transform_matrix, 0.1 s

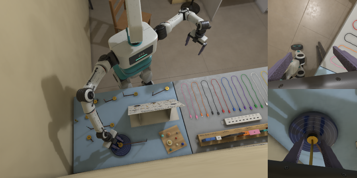R 531 -471 53, 34 20 -92, -50 87 0, 52. L 240 460 266, 0 0 -100, 99 17 0, 128. Base. Camera 728 -380 1395, -37 18 -91, 54 84 -5
right matrix: -0.799 -0.496 0.340 0.531 -0.456 0.868 0.196 -0.471 -0.392 0.002 -0.920 0.053; gripper: 0.052
left matrix: -0.171 0.985 -0.002 0.240 0.985 0.171 -0.002 0.460 -0.001 -0.002 -1.000 0.266; gripper: 0.128
base: 0.000 0.000 0.000

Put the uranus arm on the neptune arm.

right matrix: -0.800 -0.497 0.337 0.491 -0.456 0.868 0.197 -0.469 -0.391 0.004 -0.920 0.068; gripper: 0.055
left matrix: -0.171 0.985 -0.001 0.240 0.985 0.171 -0.002 0.460 -0.002 -0.002 -1.000 0.267
